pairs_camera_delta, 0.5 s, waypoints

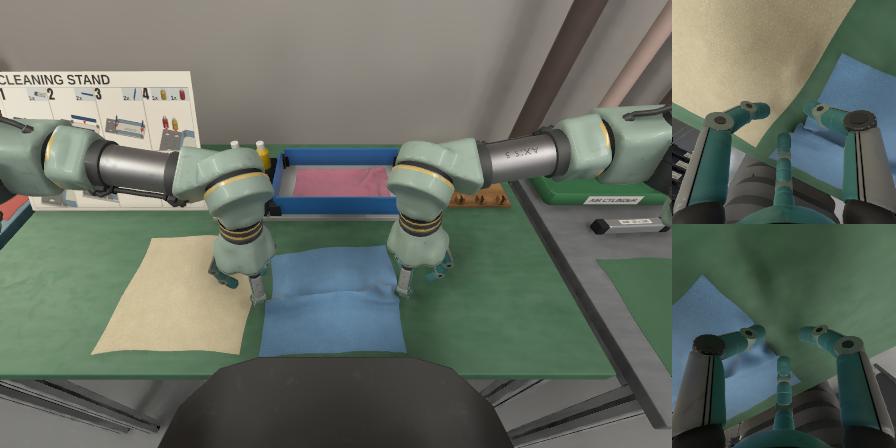R 143 96 562, 14 66 74, 48 61 -63, 42, tips 0 -33 147, 24 14 147, -24 14 147. L -156 106 553, -14 66 74, 49 -60 63, 43, tips 0 34 147, 23 -13 147, -24 -14 147. Base. Head 0 48. Camera 532, 0 -67 -75

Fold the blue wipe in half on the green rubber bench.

R: position x=-5 y=+0 z=+0 rotation rx=+0.1 ry=+0.0 rz=+0.1 grip=-35 thumb thumb_x=+0 thumb_y=+18 thumb_z=-6 index index_x=-20 index_y=-11 index_z=-9 middle middle_x=+19 middle_y=-11 middle_z=-9 | L: position x=+7 y=+0 z=-1 rotation rx=-0.1 ry=+0.4 rz=-0.3 grip=-27 thumb thumb_x=+0 thumb_y=-17 thumb_z=-4 index index_x=-15 index_y=+9 index_z=-5 middle middle_x=+14 middle_y=+8 middle_z=-5 | base forward=+0 left=+0 turn_left=+0.0 | head pan=+0.1 tilt=+0.0
